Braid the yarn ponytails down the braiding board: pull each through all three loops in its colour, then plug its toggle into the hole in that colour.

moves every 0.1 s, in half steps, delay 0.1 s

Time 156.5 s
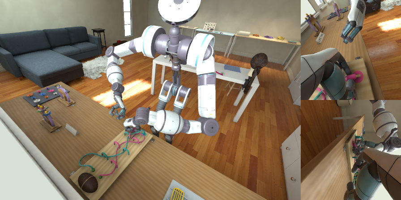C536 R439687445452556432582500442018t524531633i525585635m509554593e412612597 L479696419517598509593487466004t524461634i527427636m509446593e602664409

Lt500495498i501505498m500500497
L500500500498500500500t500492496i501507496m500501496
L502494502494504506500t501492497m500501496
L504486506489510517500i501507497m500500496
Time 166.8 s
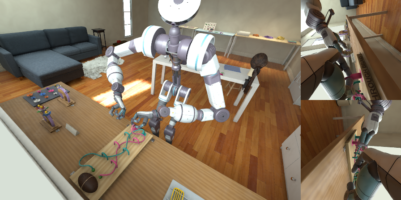C536 R439687445452556432582500442018t524531633i525585635m509554593e412612597 L479689423444539427582514444000t523456633i528433635m509444578e644671452

L500496500t503485493i503514492
L500496500t503489495i502511495m500500498
Lt502493497i501507497m500500499
Lt502494498i501506498
Lt502495498i501505498m500500501
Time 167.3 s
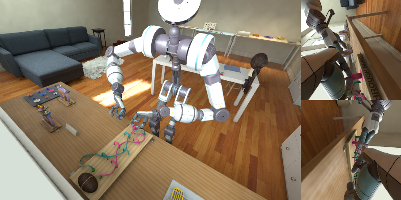C536 R439687445452556432581500442018t524531633i525585635m509554593e412612597 L479688423444539427582513444000t523456633i527433636m509444577e644671452

L500500500t501499499i500500499m500501504
L500502500t501506501i499489500m500503509
Lt501512501i498483499m499502514
L500500502t501513502i498484500
L507494512t500508501m500499507
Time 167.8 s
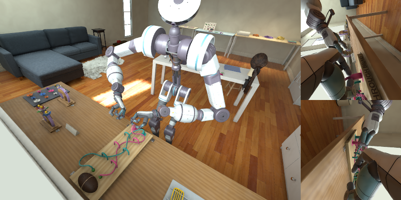C536 R439687445452556432582500442018t524531633i525585635m509554593e412612597 L479688423444539427582514444007t524462634i526423635m509447586e644671452

L516486521t500502498m500499503
L522482524
L528484520500500498500
L536492501500500494500
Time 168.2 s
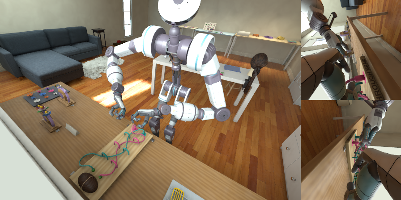C536 R439687445452556432582500442018t524531633i525585635m509554593e412612597 L482686426444539427582514444019t524469634i525414635m508446593e647670454

L549500478501502488500
L565506459503502484500
R502498500t500498500i500501500 L576506446505500482500
R504490504502500498500t500495500i499505500 L582504442505500482500
